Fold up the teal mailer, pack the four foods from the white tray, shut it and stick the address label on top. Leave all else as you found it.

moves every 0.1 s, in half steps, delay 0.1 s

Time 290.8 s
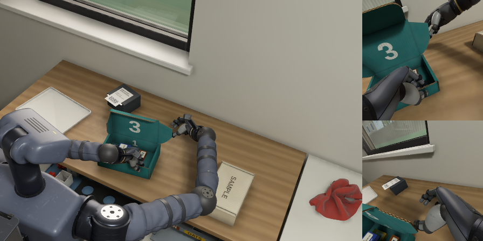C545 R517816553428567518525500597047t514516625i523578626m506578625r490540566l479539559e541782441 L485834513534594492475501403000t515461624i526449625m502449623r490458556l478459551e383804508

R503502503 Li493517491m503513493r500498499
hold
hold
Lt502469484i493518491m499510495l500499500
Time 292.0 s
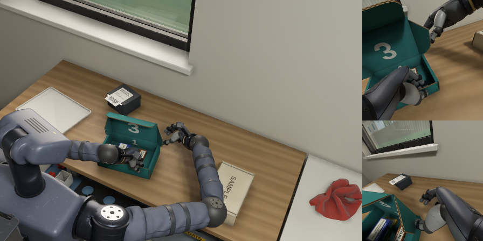C545 R507814540428567519525500597047t513517624i523579626m506579625r490540566l479539559e548777429 L484834513534594492474501403000t516461624i525449625m506449624r490457556l478458551e383804508

R455478504t503502500i500498500m500499500
R465480509t503512499i500494499m500495499r500500498l500500499
R476488510t503521497i500490499m500491498r500500497l500500497
R483488512t504529492i499486497m500486496r500500497
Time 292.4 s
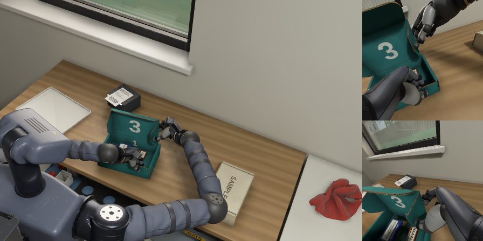C545 R499810541428567518525500597034t513525623i523574625m506574624r490540564l479539558e548775431 L484834513534594492475501403000t516460624i525449625m506448624r490457556l478458551e383804508

R487492511t504525492i499487497m500488496r500500497l501501497
R489494510t504519493i499489497m500490497r500500497e496490514
R489496510t503516495i499487497m500488497r500500497l501501498e497492509
R490496509t502514495i499488497r500500497l500500498e497494509
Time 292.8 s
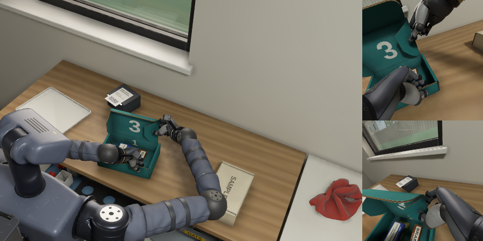C545 R497808543428567518525500597003t516543619i522561623m506562621r490540561l479540555e548773433 L484834513534594492475501403000t516461624i525449625m506449624r490457556l478458551e383804508

R492498509t502514495i499489498m499490498l500500498
R495498510t502515494i499490498m499491498r500501497l500500498
R494498513t502517492i499490497m499490497l500501498
R494498513t502519491i499489496m500489496
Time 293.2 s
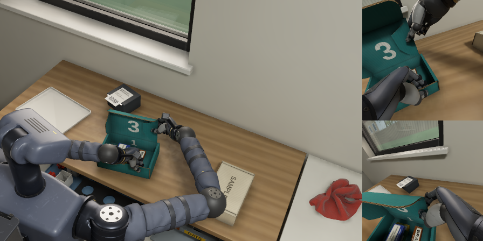C545 R496808544428567518525500597000t515543620i522558623m505559622r490541557l479540552e547773435 L484834513534594492475501403000t516461624i525449625m506449624r490457556l478458551e383804508

R493498511r499501499
Rt502519492i499490497m500490497l500501499
R497498505t502518492r500501499 L502518499499500503500
Rt502515494i500492498m500492497r500502499
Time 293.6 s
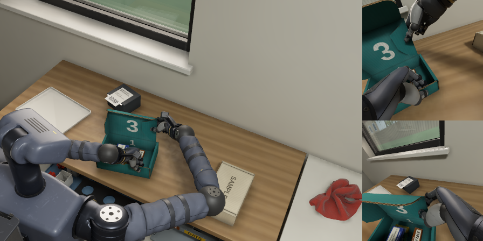C545 R495808545428567518525500597000t514543621i522558624m506559624r490542556l478542551e546773436 L485834513534594492475501403000t516461624i525449625m506449624r490457556l478458551e383804508

Rt502519491i499489496m500489495 Lt501468484i494519490m500508496
Rt502521490
Rt502523489i498487495m499487494 L500518500
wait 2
Rt502521490i499488495
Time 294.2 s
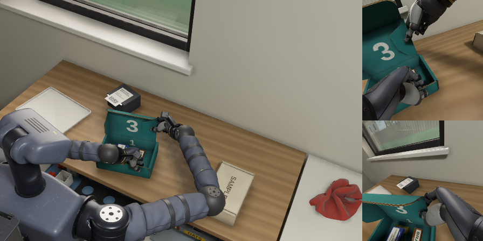C545 R495808545428567518525500597000t514543622i523557624m507558624r490543556l478542551e546773436 L485834513534594492475501403000t515460624i522448625m507449624r490457556l478458551e383804508

R499500503t501519492i499489496m499489495
R501500502t501510496i499495498m499494498
R500502500t500501500i499500500m500499500
R502502499t500499500i499501500m500501500
R504502499t500498500i500502500m500502500
R506502498t500500499i500500499m500500499
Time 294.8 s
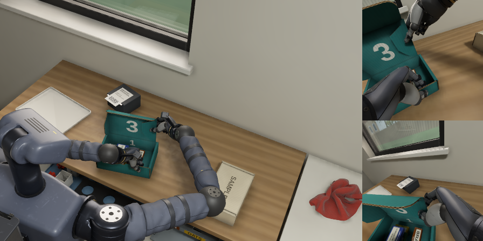C545 R496808545428567518525500597006t514540622i522560625m507561625r490543556l478542551e547773435 L485834513534594492475501403000t516460624i523448625m507449624r490457556l478458551e383804508

R507502496t501500499i500501500m500500499
R507502496t501491500i500508500m500507499r500499502l500499501 Li496519491m498507497
R509502495t502486501i500511500m500510500r500500504l501497503
R511500494t502485501i501510500m500510500r500499504l501498505 Lm499508496
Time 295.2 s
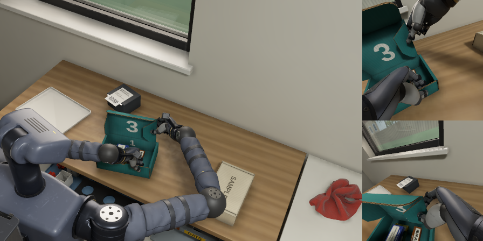C545 R497808543428567518525500597022t514531623i523568625m507568624r490543558l478540552e547773434 L485834513534594492475501403000t516460623i524448626m505448624r490457556l478458551e383804508

R511500494t502485501m500508500r500499503l500499503 Lm500510495
R513500494t501485501i501504501m500505501r500497504l500501504
R517500494t501491501m500502501r500498504l500500503
R525498492t500497500i500504500m500502500r500499504l500500503 Li494520490m499509496
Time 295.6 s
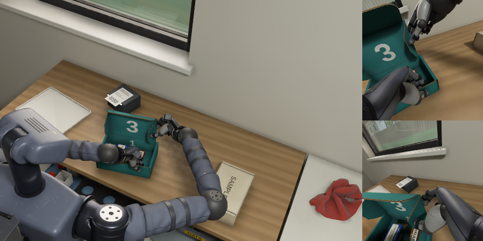C545 R499807542428567518525500597047t516513624i524575626m507576625r490540563l478540557e548773432 L485834513534594492475501403000t516460624i524448626m507448624r490457556l478458551e383804508

R532496489t499502500
R552492485t499502500i500503500m500502500r500500502
R577486479l501500501
R573488480i500501500
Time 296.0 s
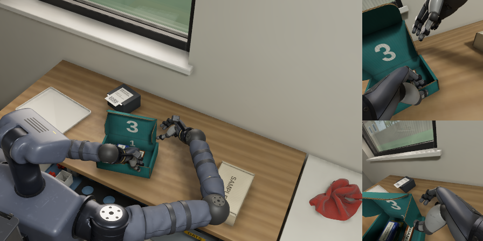C545 R510805538428567518525500597048t515515624i524578626m507578625r490540566l478540559e550774426 L484834513534594492475501403000t516460624i525448626m507448624r490457556l478458551e383804508

R539494489
hold
hold
hold
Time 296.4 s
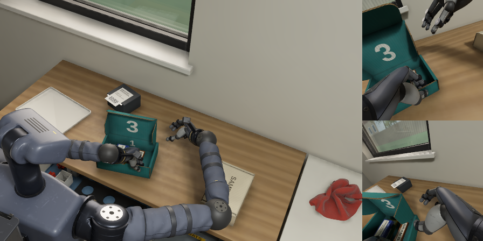C545 R515804537428567518525500597048t515515624i524579625m507578625r490540566l479540559e551774424 L484834513534594492475501403000t516460624i525448626m507448624r490457556l478458551e383804508

hold
L499508498499492503500
L497498497499486503500t500476489i495515493m499506497
L499498498t500492497i498505498m499503499
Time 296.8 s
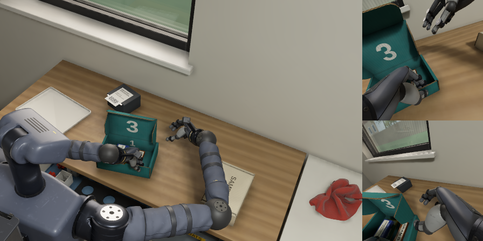C545 R515805537428567518525500597048t515515624i524579625m507578625r490540566l479540559e551774424 L484834513534594494480500402000t516460624i523448626m507448625r490457556l478458551e385804507

L499498498500496500500t500501500i501499500m500500499
Lt501502500i502498500m500499499
Lt501503500i501497500m500497499
Lt501503500i500496500m500496500
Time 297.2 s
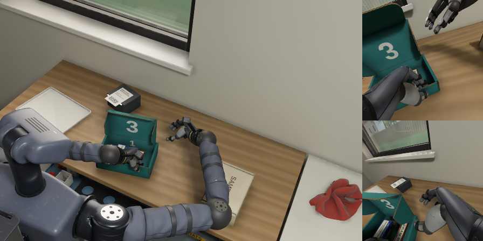C545 R515804537428567518525500597048t515515624i524579625m507578625r490540566l479540559e551774424 L484834513534594494482500402003t516463624i524445626m507445624r490457556l478458551e385804507

Lt500507500i500491500m500492501r500502504l501502503
Lt499505501i500493500r500501503l500501503
Lt499503500r500502506l500501504
Lr500501504l500501502
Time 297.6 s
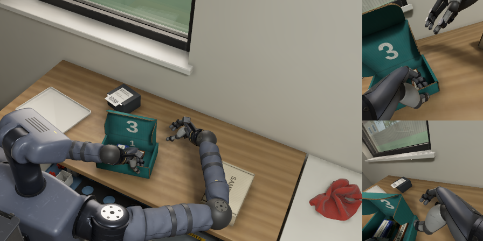C545 R515804537428567518525500597048t515515624i524579625m507578625r490540566l479540559e551774424 L484833513534594494482500402016t515469624i524437626m507438625r490458560l478459554e385804507

R500498500t500499500i500501500m499501500 L500496500i499500500r500500504l500500502
R500482506503498495500e500488506 L500470500r500500502l501502503
R498462513508494491500t500498500i500502500m500502500e500476513 L498444501500502500500r500500502
R493444517508492487500i500501500e497476518 L483436499501508502500r500500502l501501503
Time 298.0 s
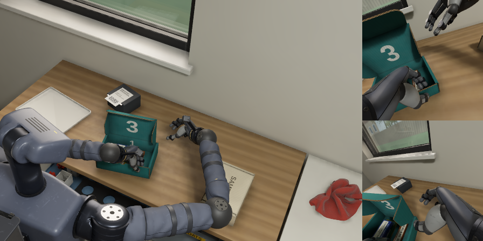C545 R515801538430569519523497597050t515514624i524580625m506580625r490540566l479540559e551771426 L484827513534594494482500402016t515469624i523437626m507438625r490459564l479461558e386802508

R492438520510492484500i500502500m500502500e496476520 L462444500503516503500t500501501i500499500m500499500r500500502
R490434520511492484500i500501500 L427454503507534508500r500501501e422466532
R487438519513492483500t500498500i500502500m500502500 L398464504510550511500t500501500r500501501e380462531
R484444516513492483500 L393476508514558510500e363462520
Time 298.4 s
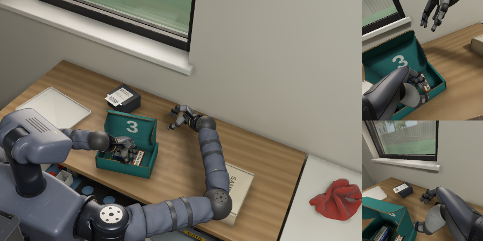C545 R513788542437575520516487598054t515513624i524581625m506582625r490540566l479540559e550766430 L470817513527596492460503409018t515470625i523436626m507437625r490460566l479461560e371795514

R480452511513494481500t500497500i500502500m500502500 L403490511516560510500
R472458509513496483500i500502500 L409498517518562511500
R461462511515496482500t500497500i500503500m500503500 L411502525522564510500
R449464512515496482500 L413506531523568505500
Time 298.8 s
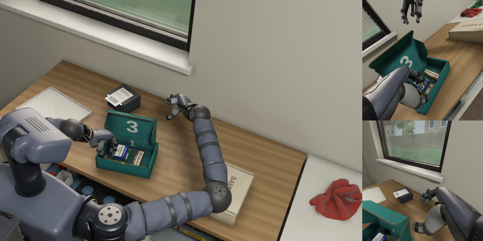C545 R508779545447581526510475596059t515510624i524584625m506584625r490540566l479540559e549761433 L450816517517599496423510437018t515470624i523436626m507437625r490460566l479461560e344787514

R441466513513498483500t500497500i500503500m500503500 L417510536523568501500
R441476513510498484500 L433510539519562494500
R447484511508498487500i500501500 L452510539515558489500e437464474
R451490512506500487500t500498500i500501500m500502500 L472512537511552484500
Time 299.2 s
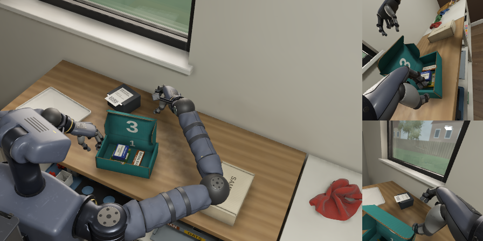C545 R496773548456584532504467594064t515507624i524587625m506587625r490540566l479540559e547757437 L435818525520598502404520480019t515470624i523436626m507437625r490460566l479461560e324780507

R453498511504500488500m500501500 L491514537505548477500
R449502511502498487500t500498500i500502500m500502500e482482529 L502520533501546472500e511554490
R441506513502498487500e480480534 L508524531500536460500e519580481
R437506514502500487500t500498500i500502500m500502500 L511530526496522449500
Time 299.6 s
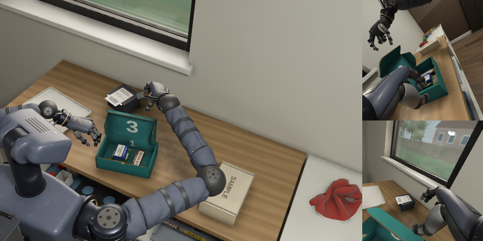C545 R485773551464587533500464593068t515505624i524588626m506589625r490540566l479540559e543754443 L436822532540592495409540510019t515470624i523436626m507437625r490460566l479461560e325788504

R442508511503500489500 L514528518496494444500
R456506508501498491500 L515526506498474450500
R478504503 L508516499499476471500
R496500499499500498500 L504504499501490489500
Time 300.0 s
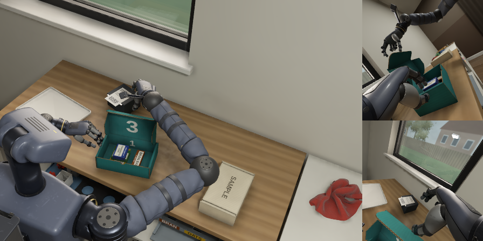C545 R476775553469589534497464593070t515504624i524589626m506590625r490540566l479540559e539753449 L439826535568574499426568501019t515470624i523436626m507437625r490460566l479461560e324804494

hold
hold
hold
hold
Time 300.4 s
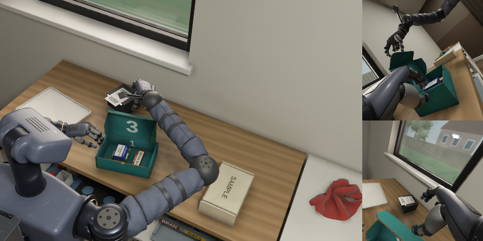C545 R476775553470589533497464593070t515504624i524589626m506590625r490540566l479540559e539753449 L439826535568573500427568501019t515470624i523436626m507437625r490460566l479461560e324804494

R497498499 L501500497
L501500496
hold
R499500498
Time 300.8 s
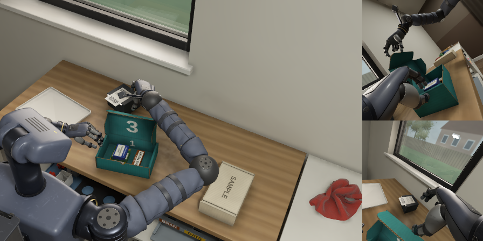C545 R476775553470589533497464593070t515504624i524589626m506590625r490540566l479540559e539753449 L439826535568573500427568501019t515470624i523436626m507437625r490460566l479461560e324804493

hold
hold
R499518498 L500516500
R499546496 L501544502
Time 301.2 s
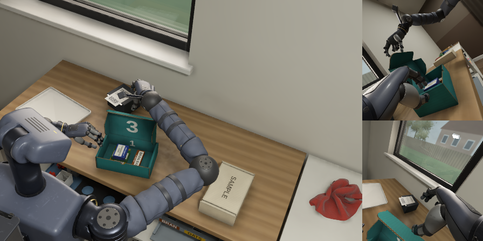C545 R476776552470589534497464593070t515504624i524589626m506590625r490540566l479540559e539753449 L439827535568573500427568501019t515470624i523436626m507437625r490460566l479461560e324805493

R497556484494502500500 L501548502500502500500
R496544468483502499500t500501500i500499500m500499500 L500530500m499501500
R493532458477500499500e507490489 Li500503499m499504499
R492534456477500499500t500501500e506488492 Li500505499e499498504
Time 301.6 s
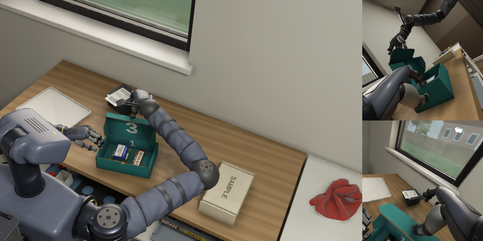C545 R474785546470592525498473596068t515506624i524589626m506589625r490540566l479540559e540755448 L439831535570572500428570502023t515470624i524432626m507432626r490460566l479461560e326808492

R493540458477500499500i500499500m500499500 Li500506499m499506499
R493544460477500499500t500501500 Lm499507499
R492548463477500499500t500503500m500499500 Li499507499m499508499
R494552468477500499500t500501500 Li499508498m500509498
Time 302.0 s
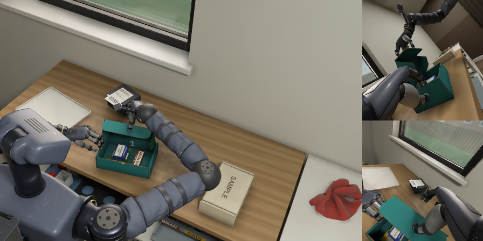C545 R473794536471595510498489599064t515509624i524588625m506588625r490540566l479540559e541756447 L439831535570572500428570502022t515470624i524433626m506432626r490460566l479461560e326808492

R495556472479500499500t500502500i500499500m500499500 Lm500509498
R496556476483500499500t500506500i500496500m500496500r500500498l500500499 Li499508498m500510497
R496556476496500501500t500511500i499494500m500494500r500500497l500500497 Li499508499
R499558477509500501500t500514499i499493500m500493499r500500497e515530476 Lm499510497
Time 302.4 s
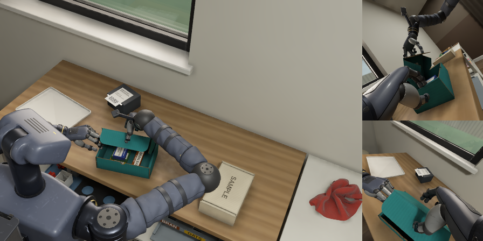C545 R471805529471596499498500600056t515513624i524584625m506584625r490540565l479540558e542759446 L439831535570572500428570502021t515470624i524434626m507434626r490460566l479461560e326808492

R501554479528500501500t500506500i500498500m500497500r500500497l501500498e523538461 Li499509498m499511497
R501546485545500502500r500500497l500501498e527560447
R501532489540498501500m500501500r500501498l500501498e520558453
R501516497521498501500 Li499508498m500510497
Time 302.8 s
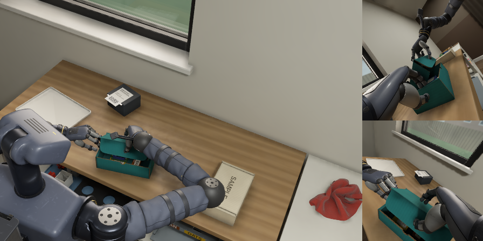C545 R471814525470593521498477597051t516516624i523582625m506581625r490540561l479540555e546769437 L439830535570572500428570502020t515470624i524436625m506435626r490460566l479461560e326808492

R502506506508500499500r500501499 Lm500510497
hold
Lm499511497
hold
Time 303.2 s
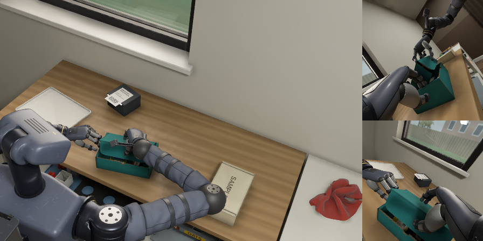C545 R471814525470592524498474597051t516515625i524582625m506582625r490541560l479541555e547770436 L439830535570571500429570502019t515470624i524436625m506435626r490460566l479461560e326808492

R501512504513500500500
R501526497532502500500 Lm500511497
R501538491540502501500
R500544487540502501500
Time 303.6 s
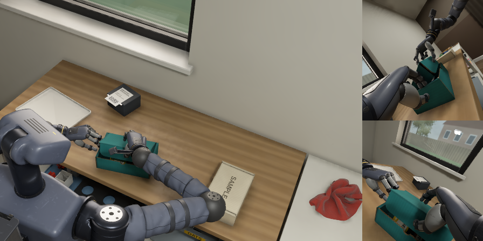C545 R471818523470587540499458591051t516515624i524582625m506582625r490541560l479541555e547781430 L439830535570571500429570502019t515470624i524437625m506436626r490460566l479461560e326808492

R499536490529502499500t498498500i500498500m500498501r500499505l500499505 L500520500m499511496
R499524496511502496500t498495500i500499500m500499501r500499506 L500512500
R498516501496504493500t498494500i500501500m500501500r500499506 L498502501
R496514501484506490500i500501500m500501500r500499505 L497490503m500511494
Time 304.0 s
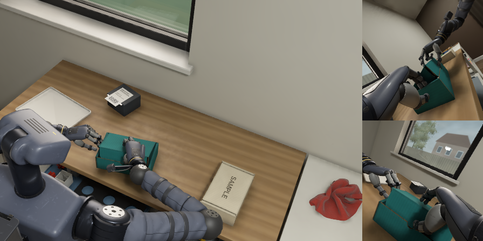C545 R471822521474583549498449586054t515512624i524581625m506581625r490540562l478540559e546788426 L439830535570572500428570502018t515470624i523438625m506437627r490460566l479461560e325807492

R495510497473506490500t500497500i500503500m500503500r499499506 L489482504i500507498
R494502496467506490500i500502500r499500506e497452547 L481478506i500505499
R496506495458504493500 L473478507i500503499m499507493
R501516496444502495500l501499500 L470480510501500502500i500502499
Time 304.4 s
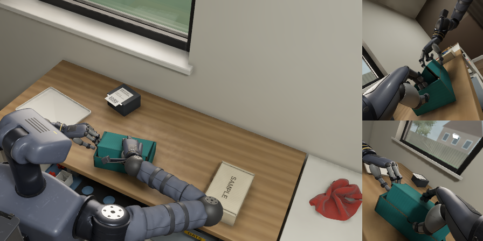C545 R469821520482593531498468595064t515509624i525587625m508590625r490540568l478540560e545779435 L436827535569573498427569502015t515470624i524441625m507439627r490460566l479461560e323805492

R503526497438502497500m498493500r500500498 L468478511i499501499m499506493
R501524502445500499500i499497500m498492500 L468474511i499500500m499505495
R499514503464500499500t500501500i500499500m499494500 L474476504i500496501m500494503
R500512500483500499500 L478476503i501495501m500492505
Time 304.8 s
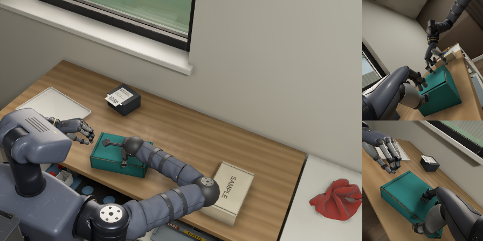C545 R470826518483598495499505600060t515509624i523584625m506584625r490540567l479539559e541771445 L430822537568573499427568501013t515470624i523440624m506443621r490460566l479461560e318801491

R501510497 L482480502m500493504
R501510497 L488486502
R501502497 L494494502
R501488497m500499500e501484502
